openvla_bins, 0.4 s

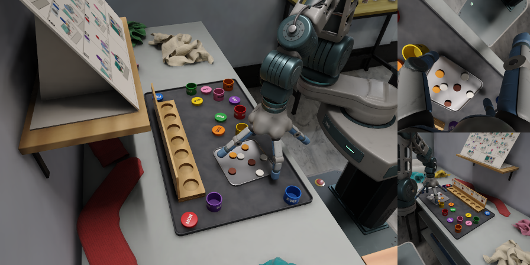R 183 52 827, 0 73 69, 20 67 -71, 147, tips 0 -83 158, 124 0 138, 0 84 158, -124 0 138. Base. Camera 650, -1 -73 -69

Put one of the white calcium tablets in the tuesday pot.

127 129 128 127 123 133 185 128 140 129 128 128 128 128 117 128 128 128 128 128 128 128
